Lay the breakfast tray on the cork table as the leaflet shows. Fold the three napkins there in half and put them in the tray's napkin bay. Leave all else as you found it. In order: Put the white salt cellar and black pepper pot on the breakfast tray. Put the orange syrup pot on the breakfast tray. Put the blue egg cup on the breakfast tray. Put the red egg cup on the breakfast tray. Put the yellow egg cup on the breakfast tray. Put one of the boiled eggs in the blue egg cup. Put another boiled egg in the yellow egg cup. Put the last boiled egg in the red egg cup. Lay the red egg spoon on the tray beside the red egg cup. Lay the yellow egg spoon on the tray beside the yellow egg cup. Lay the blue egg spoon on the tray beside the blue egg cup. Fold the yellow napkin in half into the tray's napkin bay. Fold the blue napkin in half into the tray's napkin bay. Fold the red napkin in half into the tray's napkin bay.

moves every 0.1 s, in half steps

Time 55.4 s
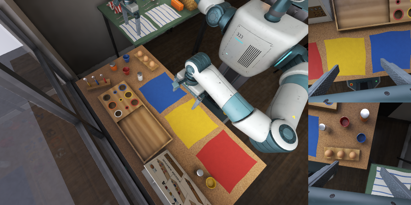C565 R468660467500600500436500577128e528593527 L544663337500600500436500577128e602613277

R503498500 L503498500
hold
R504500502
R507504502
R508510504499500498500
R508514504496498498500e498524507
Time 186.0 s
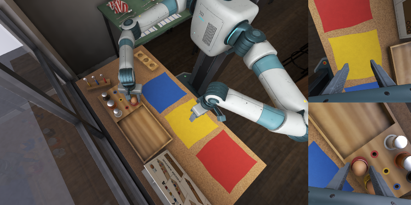C565 R471705354500600500400500509060e470639440 L563680317500600501415500447066e643622290

hold
R501494504
R501488504
R501474504
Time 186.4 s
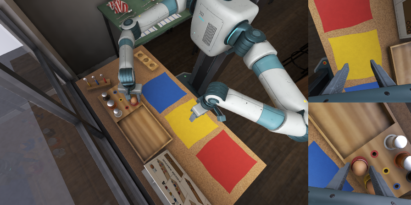C565 R471705354500600500400500509060e470639440 L563680317500600501415500447066e643622290

R501460502
R501444502
R501434504500502500500
R494432515500506500500
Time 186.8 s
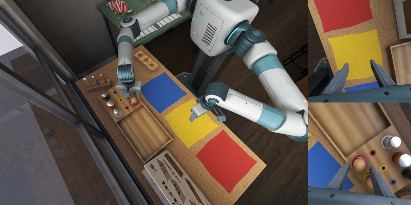C565 R471697354500600499400500509060e470635440 L563680317500600501415500447066e643622290

R486438531500512500500
R474454545500524500500
R468472557500534500500
R463486566502540499500e471498555
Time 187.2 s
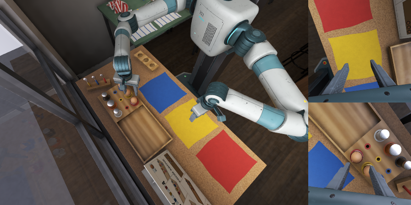C565 R468689360500600499402500521060e466632445 L563680317500600501415500447066e643622290

R460492573502544499500e469498561
R459492574500544500500
R457492576500544500500
R457492576500544500500
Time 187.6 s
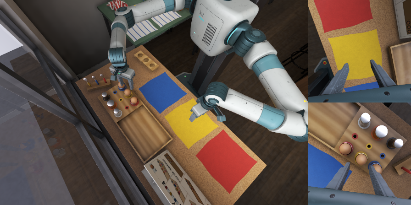C565 R461688372499600499410500544060e461631457 L563680318500600501415500447066e643622290

R458492577502544499500
R458492577502544499500
R458492577500544500500
R455492577500544500500
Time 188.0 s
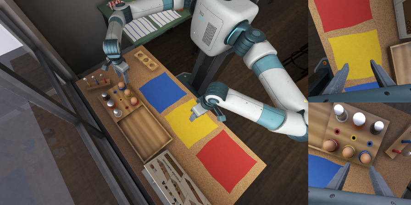C565 R453687384500600500425500566060e457632468 L563680317499600501415500447066e643622290

R455492577500544500500e484498568
R457492576500544500500e486496564
R459492574500542500500e488496567
R460492573500540500500
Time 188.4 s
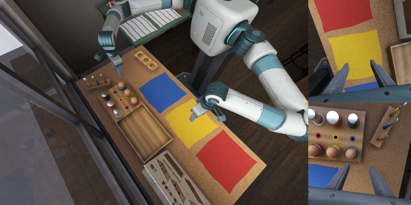C565 R447686395499600500441500581060e454632480 L563680318500600501415500447066e643622290

R462492569502538499500
R466496561502534499500
R472496552500530500500
R477496543500524500500
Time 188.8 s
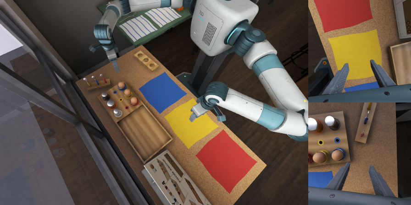C565 R440685407500600500462500592060e453632489 L563680318500600501415500447066e643622290

R481496535500520500500
R488496524500514500500
R492498516
R496498511500504500500
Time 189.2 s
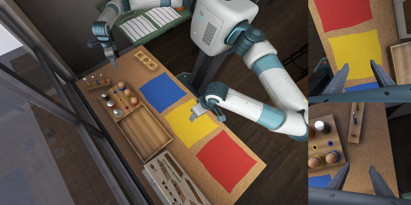C565 R438685411500600500471500596060e453632493 L563680318500600501415500447066e643622290

hold
hold
hold
B501500500
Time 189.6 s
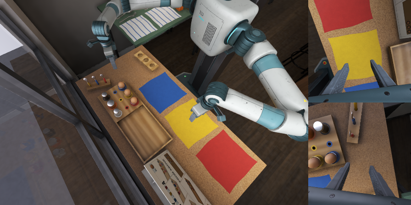C565 R437685412500600500472500596060e453632494 L563680318500600501415500447066e643622290

B507501500
B519503500
B532505500
B541506500
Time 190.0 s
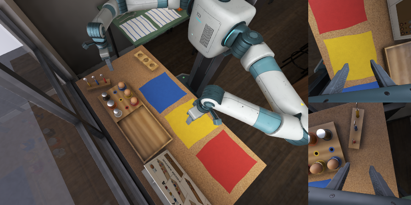C565 R430684406500600500472500596060e447632489 L556680312499600500415500447066e637622285

B544506500
B542506500
B535505500
B523503500
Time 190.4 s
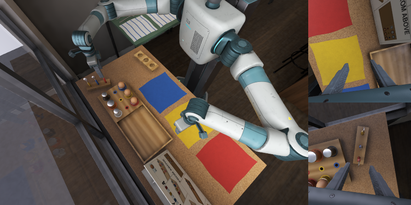C565 R416685394500600500472500596060e433632478 L542681300500600501415500447066e624621274

B509501500
hold
hold
hold
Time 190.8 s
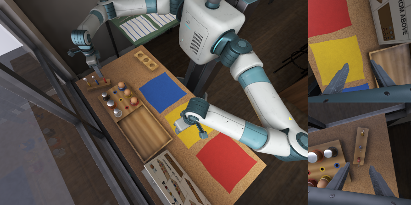C565 R417684395500600500472500596060e432632477 L542680301499600500415500447066e622621272

hold
hold
hold
hold
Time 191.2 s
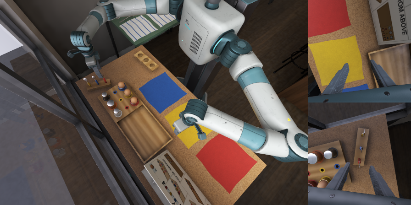C565 R416685394500600500472500596060e432632476 L541680300500600501415500447066e622622272

hold
hold
hold
R501508502500500500497
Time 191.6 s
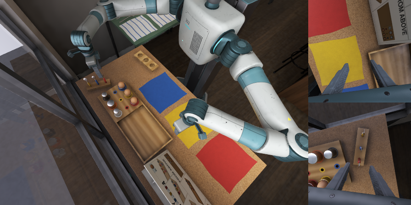C565 R416685394500600500472500596060e432632476 L541680300500600501415500447066e622621272

R501518502500500500496
R502538503
R501554502500500500497
R500568503
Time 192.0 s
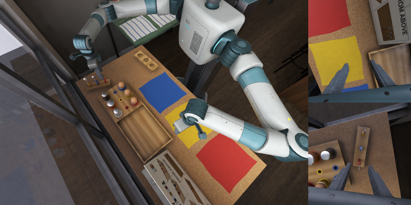C565 R416691394500600500472500596053e432635476 L542680300500600501415500447066e622622272

R500572503498500501497
R500574503
R502570503498500501497
R501556502
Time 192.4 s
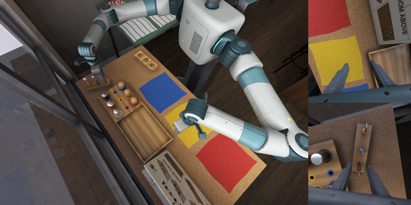C565 R416704394500600500472500596047e433642477 L541680300500600501415500447066e622622272

R502540503500500500497
R501522502
R501510502500500500497
hold
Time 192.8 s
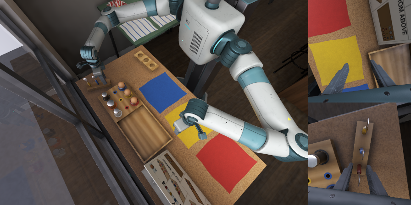C565 R416708394500600500472500596041e433645477 L542680300500600501415500447066e622621272

R501498502500500500497
hold
R502498503500500500497
hold
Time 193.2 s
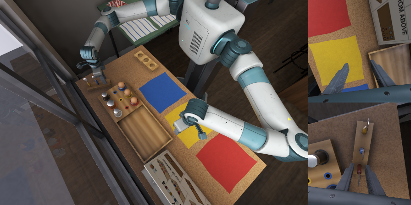C565 R416708394500600500472500596035e433645477 L542680300500600501415500447066e622622272

R500498503500500500497
R500498503
R500498503499500498497
R501498502
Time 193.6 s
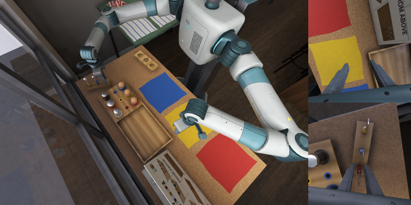C565 R416708394500600500472500596029e433645477 L542680300500600501415500447066e622622272

R501498502500500500497
hold
R501498502500500500497
hold
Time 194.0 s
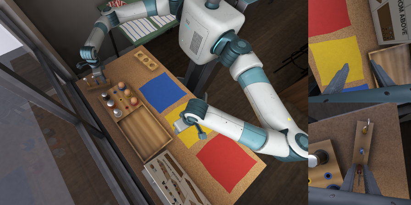C565 R416708394500600500471500596023e433645477 L542680300500600501415500447066e622622272

R500498503498500501497
hold
R502500503500500500497
R502500503
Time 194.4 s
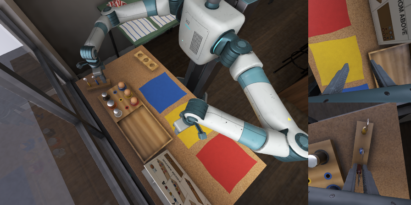C565 R416708394500600500472500596017e433645477 L542680300500600501415500447066e622622272

R501498502500500500497
R501498502
R501498502500500500497
hold
